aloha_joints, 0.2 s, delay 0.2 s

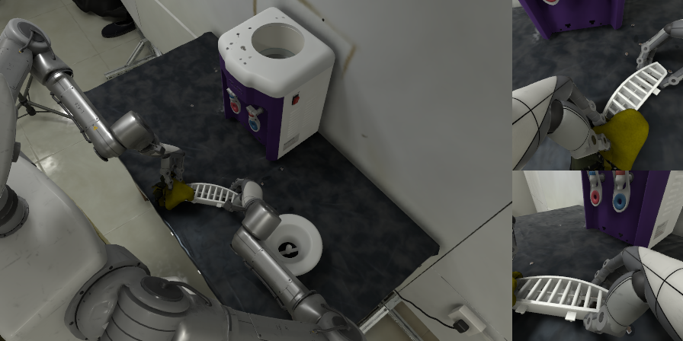R joints 33 48 -77 115 14 -31 86, 482 -26 28, -21 53 -82, 93 36 0, 41, tips 14 21 134, 25 80 135, 6 77 135, -12 73 131. L joints 56 62 -102 137 25 -56 122, 403 123 66, -37 -37 -85, -91 -6 42, 8, tips 15 -29 136, 25 -52 135, 9 -54 137, -11 -47 129. Torso joints 756. Base. Camera 100 -424 1088, 41 32 -85, 64 -77 1
[0.984, 1.080, -1.778, 2.392, 0.438, -0.977, 2.124, 0.08, 0.015, -0.029, 0.136, 0.025, -0.052, 0.135, 0.009, -0.054, 0.137, -0.011, -0.047, 0.129, 0.575, 0.831, -1.344, 2.006, 0.249, -0.540, 1.506, 0.40, 0.014, 0.021, 0.134, 0.025, 0.080, 0.135, 0.006, 0.077, 0.135, -0.012, 0.073, 0.131, 0.756, 0.000, 0.000, 0.000]

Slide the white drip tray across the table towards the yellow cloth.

[1.220, 1.173, -2.114, 2.506, 0.279, -0.882, 2.325, 0.00, 0.019, -0.060, 0.126, 0.022, -0.040, 0.129, 0.006, -0.045, 0.131, -0.011, -0.049, 0.130, 0.571, 0.828, -1.344, 1.997, 0.247, -0.533, 1.503, 0.25, 0.016, 0.040, 0.130, 0.024, 0.069, 0.133, 0.006, 0.072, 0.134, -0.011, 0.071, 0.130, 0.758, 0.000, 0.000, 0.000]
